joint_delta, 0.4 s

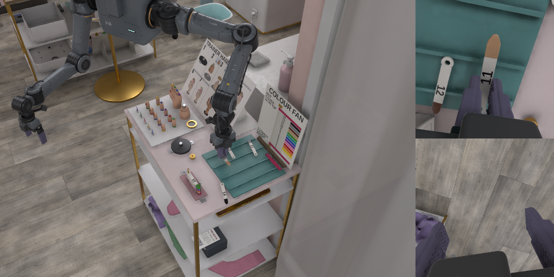R joints 16 1 3 76 -8 -92 5, 526 -261 697, 0 0 -100, 0 -100 0, 94. L joints 74 98 -99 95 -66 0 146, 278 634 836, 0 0 -100, 86 -51 0, 13. Torso joints 477. Base. Camera 1297 1164 2097, -60 -36 -71, -51 86 0

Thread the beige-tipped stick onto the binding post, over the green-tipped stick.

R500500501500500500500500 L513395549432438498538487 B500500500
